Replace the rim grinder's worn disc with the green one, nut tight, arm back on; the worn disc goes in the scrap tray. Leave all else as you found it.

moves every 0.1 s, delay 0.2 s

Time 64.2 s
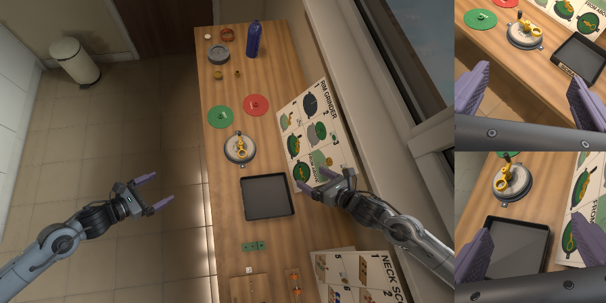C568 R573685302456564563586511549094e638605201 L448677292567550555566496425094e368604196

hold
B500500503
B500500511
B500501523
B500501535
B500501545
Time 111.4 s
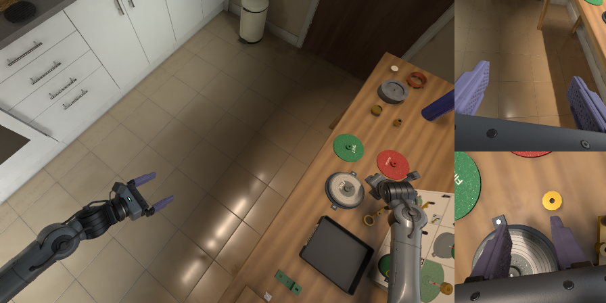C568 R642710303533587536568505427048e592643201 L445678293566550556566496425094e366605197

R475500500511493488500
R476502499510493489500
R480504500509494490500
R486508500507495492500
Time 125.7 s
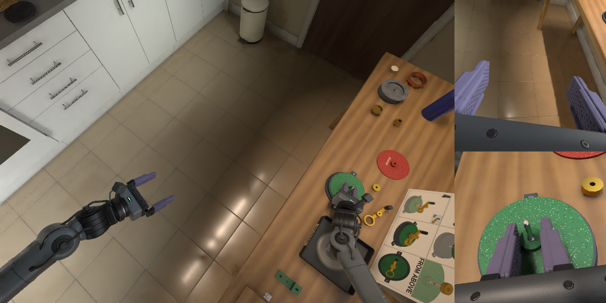C568 R624721302549553569581500442026e591641192 L445678293566550556566496425094e366605197

hold
R500499500
hold
R500493500
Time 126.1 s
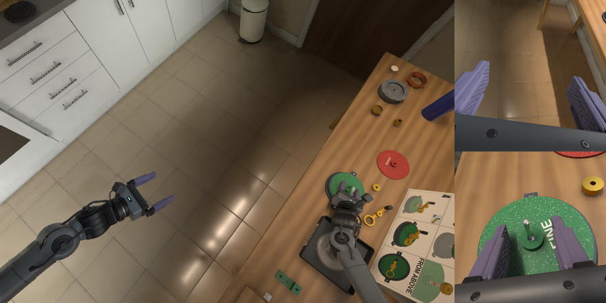C568 R624721302549553569581500442050e591641192 L445678293566550556566496425094e366605197

R500485500e501497492
R501477500
R501474499500500500497
R506479500497502504500
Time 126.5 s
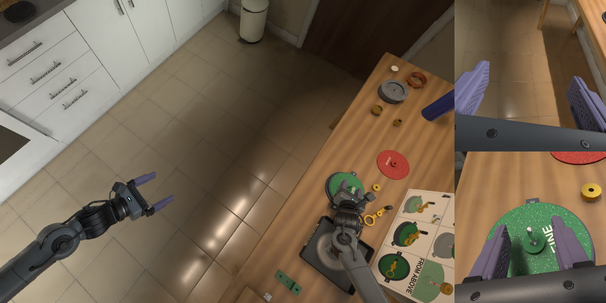C568 R624716302549554569581500442050e592640190 L445678293566550556566496425094e366605197

R512488501493505508500
R517494502491506511500
R520498501490506512500
R521501500489507512500
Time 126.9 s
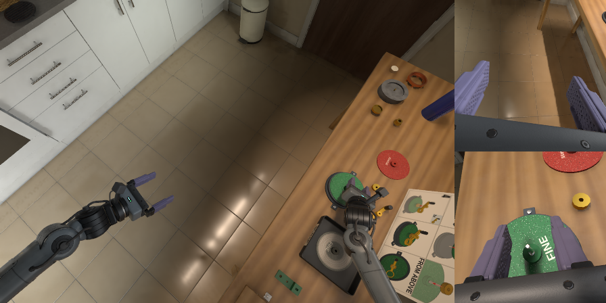C568 R628708303548562563578502438047e596637187 L445678293566550556566496425094e366605197

R520502500489507512500e501505514
R519503500489507513500e495508519
R519505499489507513500e494510525
R519506500489506512500e493511531
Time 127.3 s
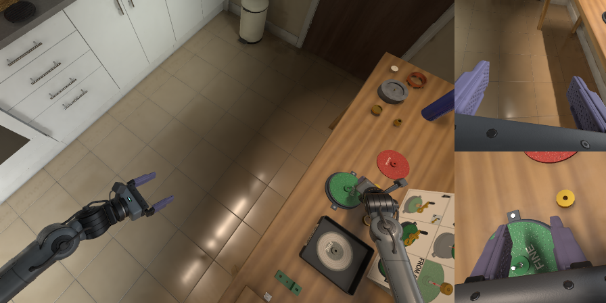C568 R637709303540579546571506429047e599637191 L445677293566550556566496425094e366605197

R519507500489506512500
R518508500489507512500 L500500500
R517509500489507513500
R517510501489507513500
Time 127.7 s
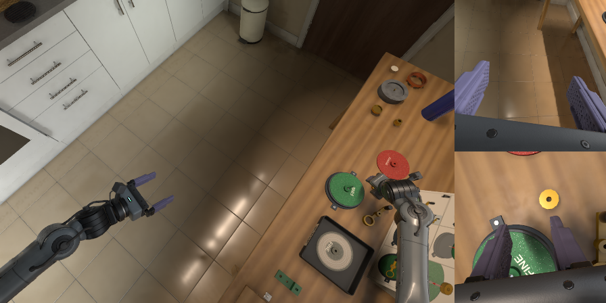C568 R645712303528592529562506422047e596642205 L445678293566550556566496425094e366605197

R516511501489507512500
R515511500490506511500
R513511500491506510500
R510509500493505509500
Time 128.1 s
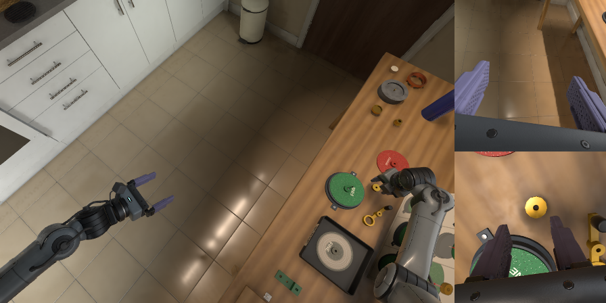C568 R653717303512599511552503415047e598642225 L445678293566550556566496425094e366605197

R507506500494503506500
R504504500496502503500
hold
R500500499500500500500
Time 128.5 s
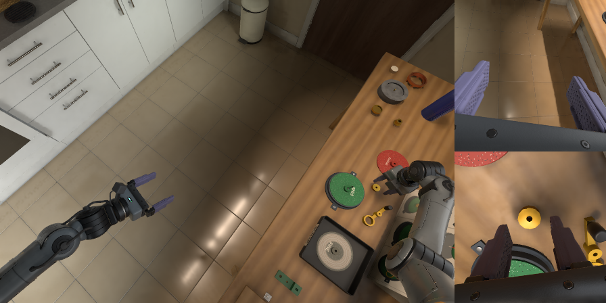C568 R657720303501600500547500412047e605636239 L445678293566550556566496425094e366605197

hold
R500501500
R500509501
R500520502
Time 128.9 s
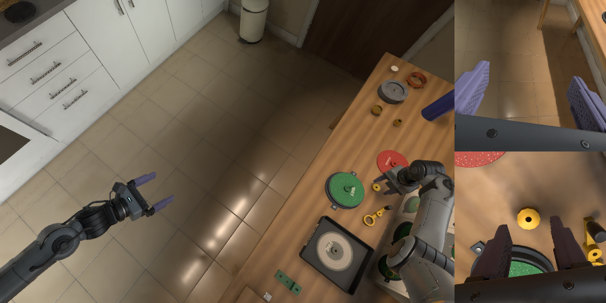C568 R657721303500600500546500411047e605635240 L445678293566550556566496425094e366605197

R500523501
R500519501
R500512500
hold
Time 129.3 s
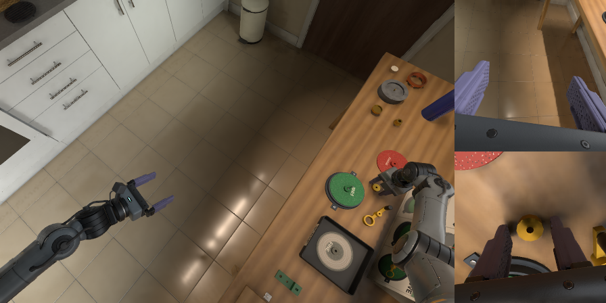C568 R657728303500600500546500411047e607633243 L445678293566550556566496425094e366605197

hold
R500500500500500500460
R500500500500500500460
R500500500500500500460
hold
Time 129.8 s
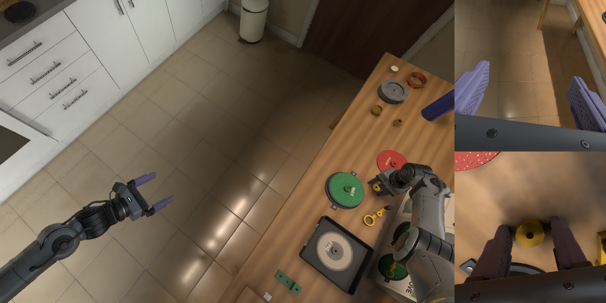C568 R657731303500600500546500411047e608632244 L445678293566550556566496425094e366605197

R500500500500500500467
hold
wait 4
R500494500
R499487500
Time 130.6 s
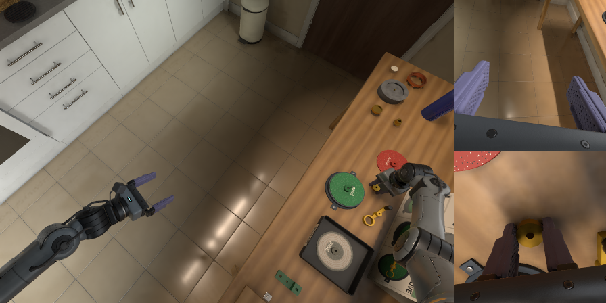C568 R657731303500600500546500411031e608632244 L445678293566550556566496425094e366605197

R494476500500498500500e489512486
R487466500500495501500e483516485
R477465498500494501500e476517487
R469469497500493500500e468518491
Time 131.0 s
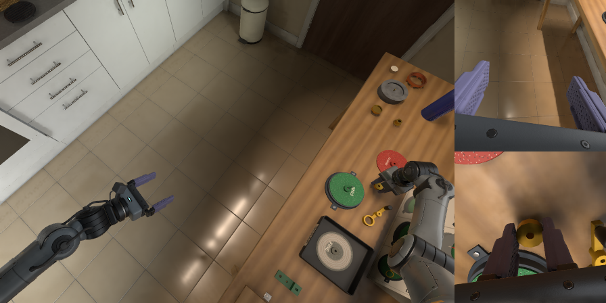C568 R655722303500600500548500412031e606635240 L445678293566550556566496425094e366605197

R461478497499493500500
R456487496499494501500
R457495497499494501500
R461500498500494500500
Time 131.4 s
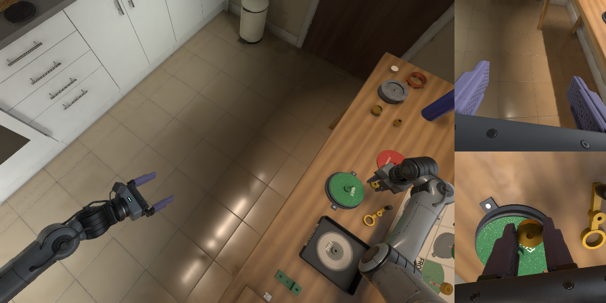C568 R640710302501600500557500418031e592642235 L445678293566550556566496425094e366605197

R469502499500496500500
R478502499500497501500
R489501499
R497500500
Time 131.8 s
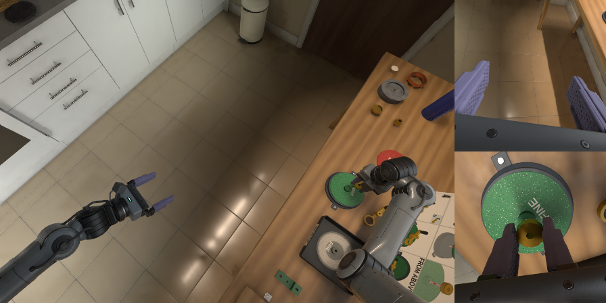C568 R625710301501600500563500422031e580647232 L445678293566550556566496425094e366605197

hold
hold
R499502500
R499503499
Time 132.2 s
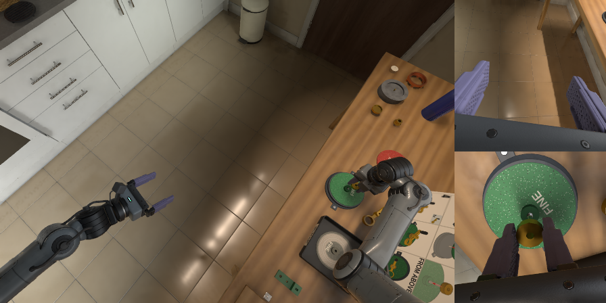C568 R623710301500600500563500423031e578647232 L445678293566550556566496425094e366605197

R500506499
R500509500
R500512500
R500515500
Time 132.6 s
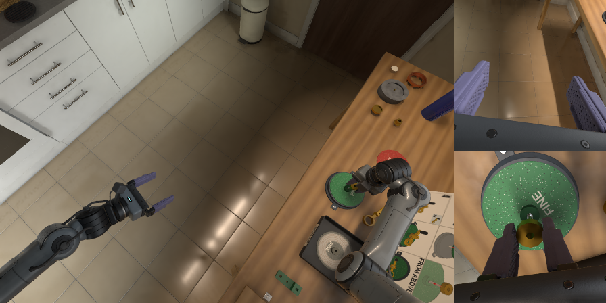C568 R623712301500600500563500423031e579647231 L445678293566550556566496425094e366605197

R500516500
R501513501
R500507500
R500502500
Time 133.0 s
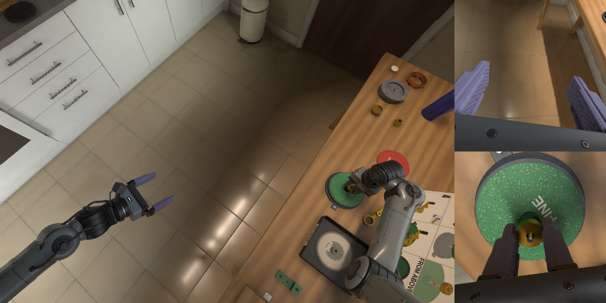C568 R623719301500600500563500423031e584646228 L445678293566550556566496425094e366605197

hold
hold
R500501500500523500500
R500501500500546500500
R500501500500554500500
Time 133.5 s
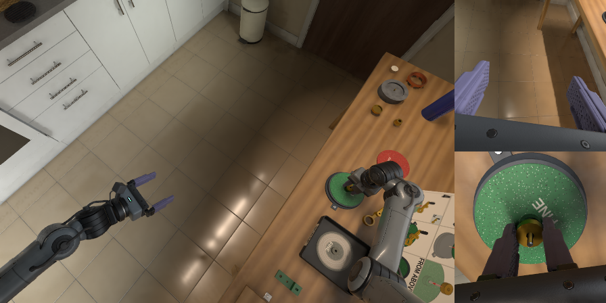C568 R623720301500600500560500420031e585646228 L445678293566550556566496425094e366605197

R500501500500555500500
R500501500500555500500
R500501500500555500500
R500501500500555500500
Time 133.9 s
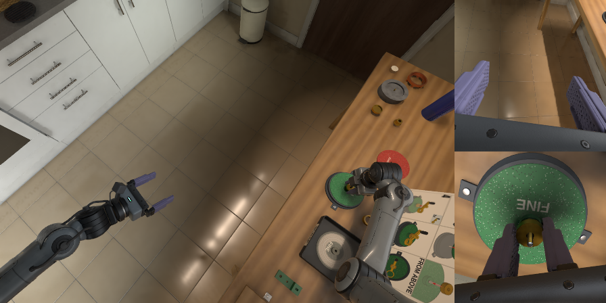C568 R623720301500600500483500401031e578648227 L445678293566550556566496425094e366605197

R500501499501556500500
R500501499501556500500
R500501499500555500500
R500501499500554500500
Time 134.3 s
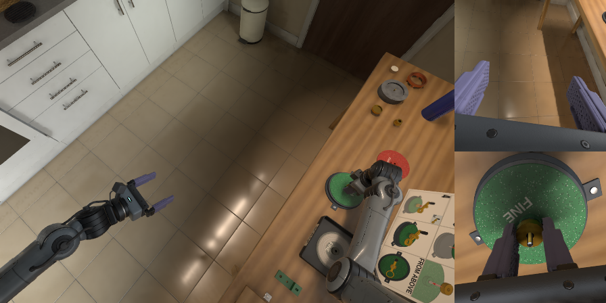C568 R623720301500600500415500447031e573649227 L445678293566550556566496425094e366605197

R500501499500555500500
R500501499500555500500e492499512
R499501499500554500500
R499501499500554500500
